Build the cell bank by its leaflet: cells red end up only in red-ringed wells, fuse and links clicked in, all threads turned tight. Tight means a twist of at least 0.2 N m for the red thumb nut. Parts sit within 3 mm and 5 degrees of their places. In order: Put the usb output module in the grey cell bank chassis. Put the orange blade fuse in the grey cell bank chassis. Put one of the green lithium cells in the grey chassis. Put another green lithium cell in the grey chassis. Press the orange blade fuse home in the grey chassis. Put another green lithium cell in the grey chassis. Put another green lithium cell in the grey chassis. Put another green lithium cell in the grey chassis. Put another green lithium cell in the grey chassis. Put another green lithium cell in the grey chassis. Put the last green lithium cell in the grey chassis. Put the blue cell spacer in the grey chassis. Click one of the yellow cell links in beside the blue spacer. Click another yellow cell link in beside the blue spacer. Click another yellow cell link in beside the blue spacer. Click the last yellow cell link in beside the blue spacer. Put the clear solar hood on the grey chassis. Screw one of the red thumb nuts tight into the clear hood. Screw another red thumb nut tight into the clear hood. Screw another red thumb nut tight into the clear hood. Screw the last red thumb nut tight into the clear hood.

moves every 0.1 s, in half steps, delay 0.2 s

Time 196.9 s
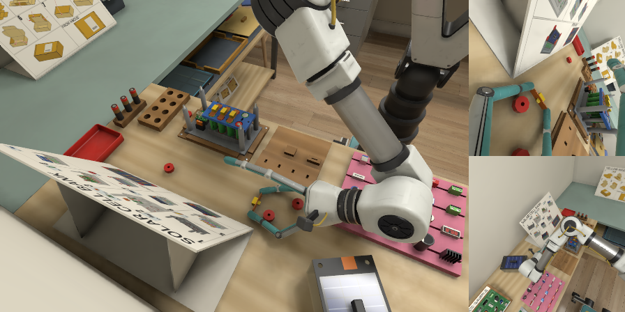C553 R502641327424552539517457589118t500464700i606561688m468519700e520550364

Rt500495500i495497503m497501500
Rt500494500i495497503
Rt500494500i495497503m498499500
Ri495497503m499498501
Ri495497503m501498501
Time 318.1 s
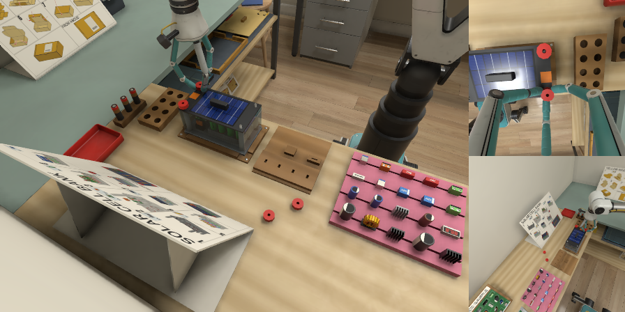C553 R470619401500600500458500591019t500485698i516506698m487506698e499553488

R498498502t501516494i470497490
hold
hold
R498496502500492502500t500508498i485497496m509491496
R498496502500476500500t500500501i500499500m501500500
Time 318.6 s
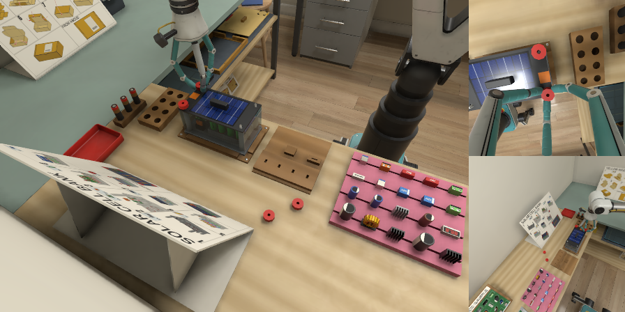C553 R470619401501600500466500594019t500485698i517506699m488507698e499553488

R498494500500440500500t500499500i501500500m499500500
R500494500500402500500t500499500i501501500m499501500
R502494500500374500500t500499499i501502500m499501500
R502494500500360500500t500498500i502502500m499502500
R502496500500356500500t500494500i504503500m496505500e500506502
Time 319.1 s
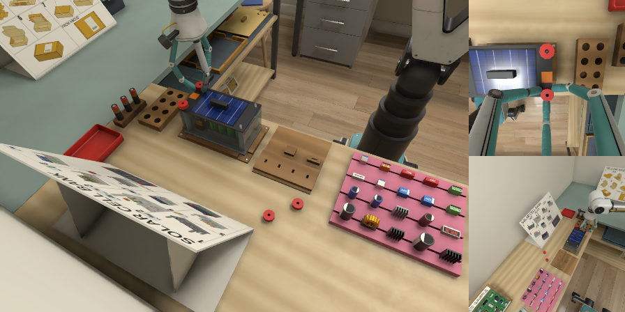C553 R469619401501600500442500582023t500483699i518507699m485507699e499553488

R504498500500362500500t500494501i503503500m494504500
R504498500500398500500i501503501
R504498502500442500500
Ri500502500
hold
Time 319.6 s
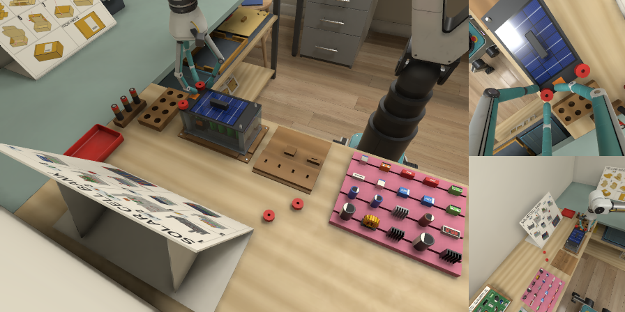C553 R469619401500600500400500503036t500476699i522511699m479512699e499553488

hold
Rt500499500
Rt500505500i495497500m504498500
Rt500510500i491495500m508495500
Rt500502499i497498499m503498499
Rt500508498i489494497m511493497
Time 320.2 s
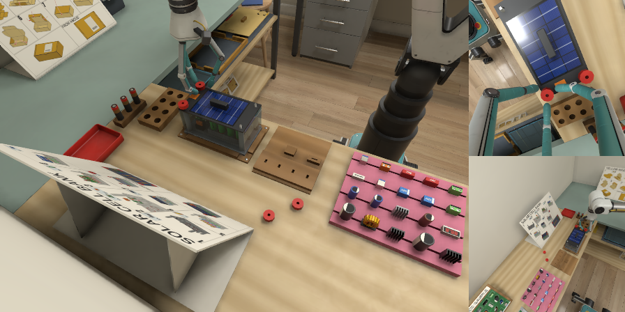C553 R469619401500600500400500492035t500476699i521512699m479512699e499553488

Rt500513495i482489492m517490493
Ri482490493m516491494
Rt500510497i485491494m514492495
hold
R504496500500508500500
R504498500500522500500
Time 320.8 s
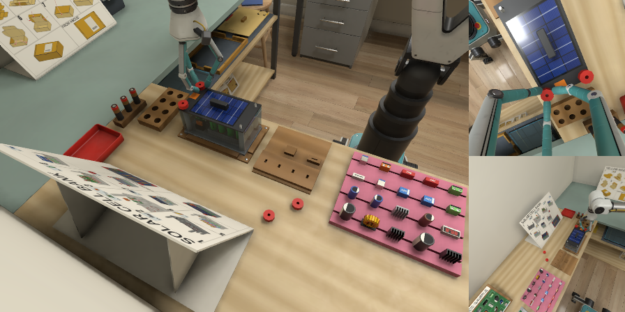C553 R469619401500600500400500492020t500484698i514509698m486508698e499553488

R504498500500536500500
R504498500500546500500
R504498500500548500500m512490495
R502498498500550500500t500511497i482492494m512488495
R502498498500550500500t500513496i479493493m513485494
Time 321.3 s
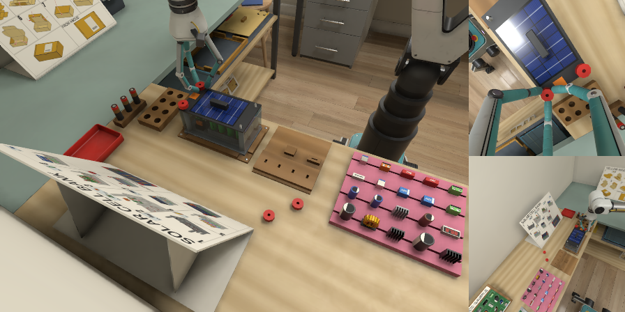C553 R469619401500600501401500512020t500484698i516507698m488510698e499553488

R502498498500550502500t500515495i476493492m515483493
R502498498500542502500t500516495i473494491m515482492
R502498498500528502500i472495490
Ri471497491m513483493
hold
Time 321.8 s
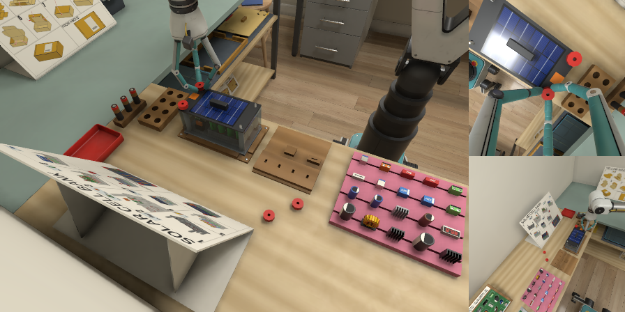C553 R469619402500600501409500542019t500485698i518504699m490510697e499553488

Ri470498490m513481492
hold
Rt500511497i477499493m511488495
Rt500504499i492500498m503495498
Rt500499500i501500500m499500500
Rt500499500i501501500m499500500
Rt500498500i501501500m498501500
Rt500498500i501502500m498501500
